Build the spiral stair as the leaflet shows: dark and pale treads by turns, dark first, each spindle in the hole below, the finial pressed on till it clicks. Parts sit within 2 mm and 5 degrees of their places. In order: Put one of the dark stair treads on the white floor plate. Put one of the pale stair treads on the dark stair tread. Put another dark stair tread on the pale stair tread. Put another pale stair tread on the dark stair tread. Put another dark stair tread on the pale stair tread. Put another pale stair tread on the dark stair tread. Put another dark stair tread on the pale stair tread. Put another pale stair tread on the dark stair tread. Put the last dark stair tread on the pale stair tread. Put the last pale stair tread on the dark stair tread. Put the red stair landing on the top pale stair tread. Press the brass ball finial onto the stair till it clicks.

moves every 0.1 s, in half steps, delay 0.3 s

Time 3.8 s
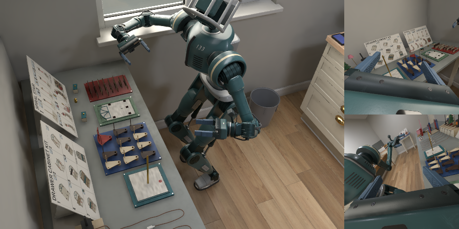C547 R468785618560516421421531447110e470795726 L534785502401507511513541590110e610834546

hold
B500501502
B501505506
B502510513
B503516519
B503520526
B503524531
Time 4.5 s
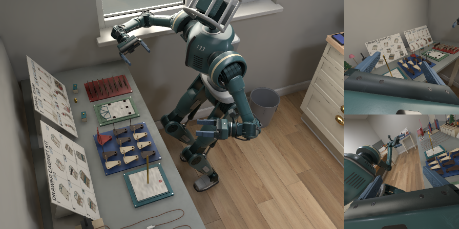C547 R468785615561516422422531445110e469795722 L537785500401507509511541590110e612834544

B504528536
B505532540
B505534544
B505536546
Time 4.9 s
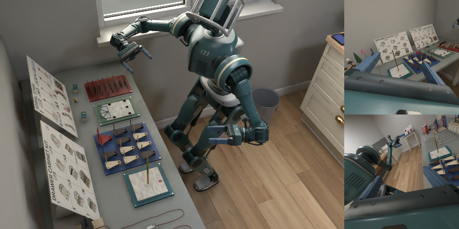C547 R474785594569516429428531437110e465795704 L555785487400507499502541591110e623834540

B505538548
B505538548
B505538548
B505537547
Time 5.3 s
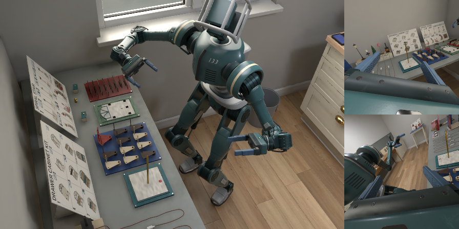C547 R486785567578516439438531428110e461795675 L580785472401507485489541591110e640834534

B505536546
B505533543
B504531539
B504527535
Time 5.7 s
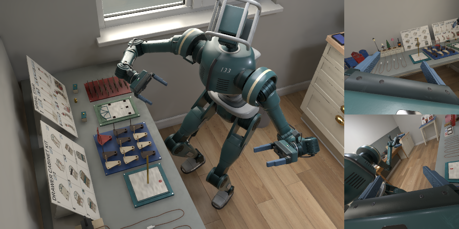C547 R499785545585516449447531421110e461795645 L604785462404507473478541589110e658834530

B504523530
B503518524
B502514518
B501509512
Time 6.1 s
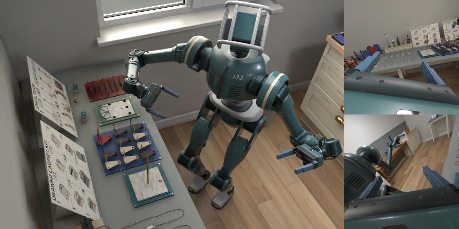C547 R512785527590516459456531416110e464795623 L626785455407507463469541586110e672834529

hold
hold
hold
hold
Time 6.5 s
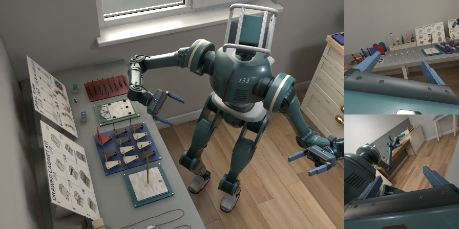C547 R518785521591516462459531414110e466795615 L634785454409507460466541585110e677834529

hold
R491504500501504502460
R479508499501512506460
R464514496501520511460
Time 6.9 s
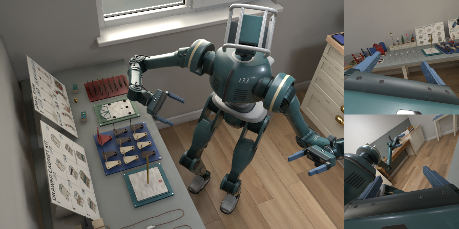C547 R517785521591516462459531414110e466795615 L633785454409507460466541585110e677834529

R450520495503528514460
R441526495504532516460
R436526495505534518460
R436526495505534518460
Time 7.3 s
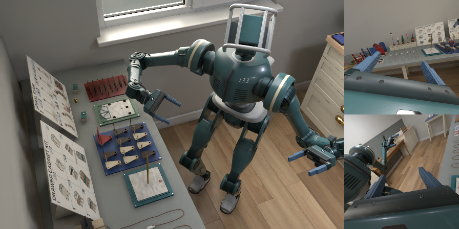C547 R510788520584523450445529421080e466791621 L633785454409507460466541585110e677834529

R436526495507534517460
R436526497508534516462
R434526498510532515500
R434526498510532515500
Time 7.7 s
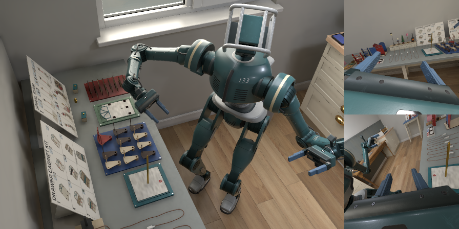C547 R497794519565534433425523439044e467785631 L633785454409507460466541585110e677834529

R433526497512534514500
R434524498512534514500
R433526501514534513500
R431526502514534510500
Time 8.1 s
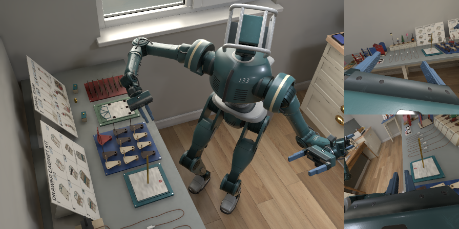C547 R483799519543546422410518461015e468780636 L633785454409507460466541585110e677834529

R433526501514534510500
R433526501514534510500
R432526504516534510500
R430528505518534509500
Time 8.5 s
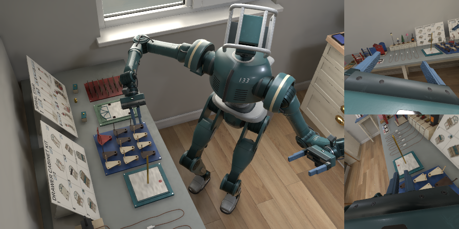C547 R466805519516558420401512489015e469778637 L633785454409507460466541585110e677834529

R432528504519534506500
R433526506518534504500
R433530506520534503500
R436534506520532503500
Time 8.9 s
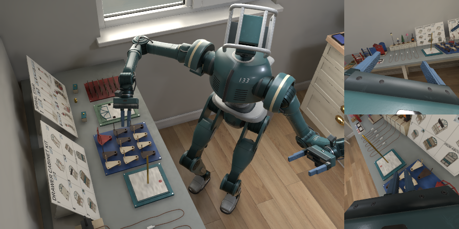C547 R454810520496567426401507511015e468779634 L633785454409507460466541585110e677834529

R441538504519532501500
R450546504518532500500
R462550500517530498500
R477546499512522498500
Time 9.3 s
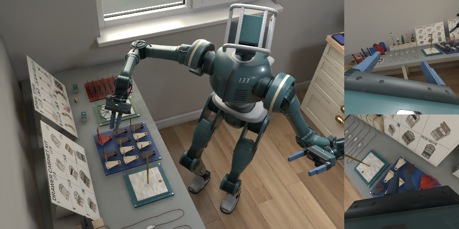C547 R440817521479576439406503535015e466783628 L633785454409507460466541585110e677834529

R489536497
R497522499
hold
hold
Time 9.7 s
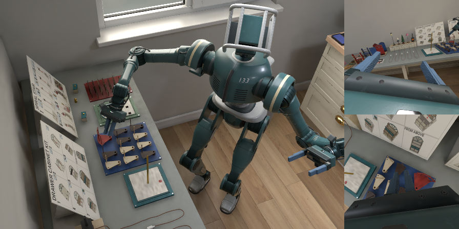C547 R434827520471581449413500550015e465787622 L633785454409507460466541585110e677834529

R500498500500502500500
hold
R502500499500500500500
R502502499
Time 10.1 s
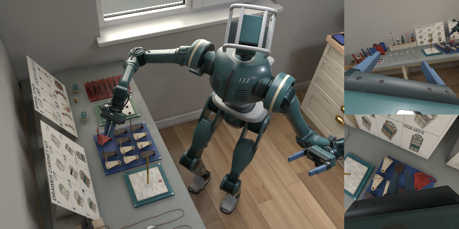C547 R434827520471581450414500550015e465787622 L633785454409507460466541585110e677834529

R496510493
R491522487
R486534482e498508479
R484540477
R482540473
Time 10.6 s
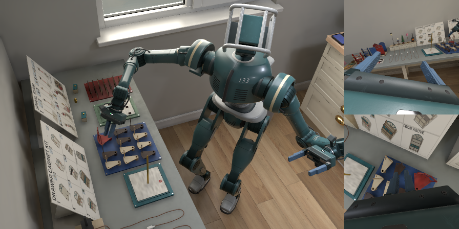C547 R434829519471581449413500550015e465789620 L633785454409507460466541585110e677834529

R484542474
R485536481
R488526486
R494514492
